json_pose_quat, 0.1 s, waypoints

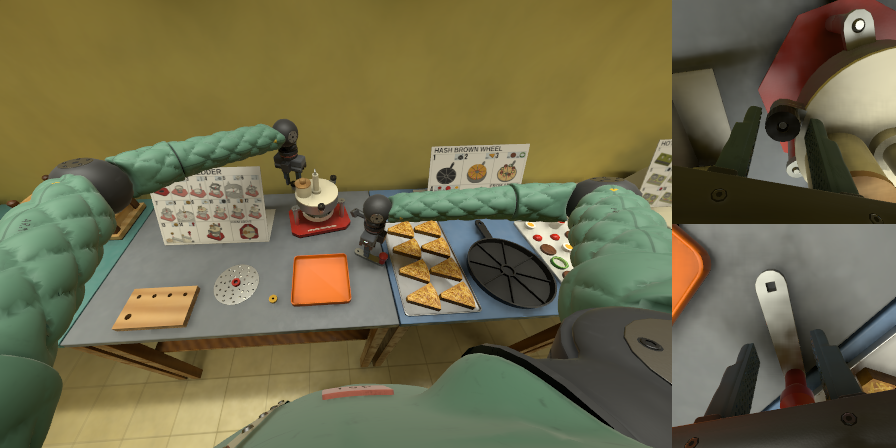R 586 -262 57, 0 0 -100, 71 -71 0, 45. L 900 -33 172, -1 0 -100, -53 -85 0, 38. Base. Head -14 47. Camera 143 -23 739, 65 -16 -74, -24 -97 0
{"right": {"position": [0.586, -0.262, 0.057], "rotation": [0.001, 0.924, 0.382, 0.001], "gripper": 0.045}, "left": {"position": [0.900, -0.033, 0.172], "rotation": [0.001, -0.962, 0.273, 0.003], "gripper": 0.038}, "base": [0.000, 0.000, 0.000], "head": [-0.243, 0.828]}

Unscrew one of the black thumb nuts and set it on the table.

{"right": {"position": [0.586, -0.262, 0.058], "rotation": [-0.001, 0.924, 0.383, -0.003]}, "left": {"position": [0.900, -0.032, 0.170], "rotation": [0.001, -0.961, 0.276, 0.002]}}
